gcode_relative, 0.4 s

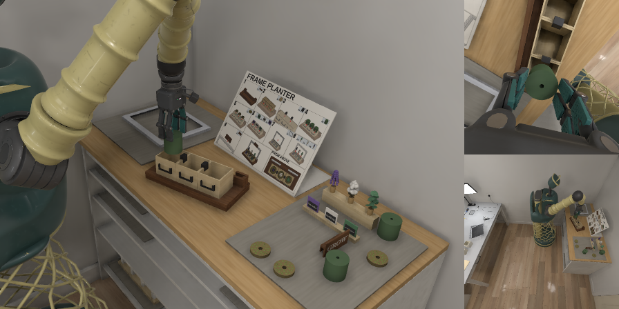R 534 -69 184, -1 -1 -100, -94 -35 1, 57. Base. Camera -157 -1192 915, 55 65 -53, 78 -62 4

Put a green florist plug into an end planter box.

G91 G1 X-0.2 Y0.1 Z-4.5 A0.0 B0.0 C0.0 S46.9
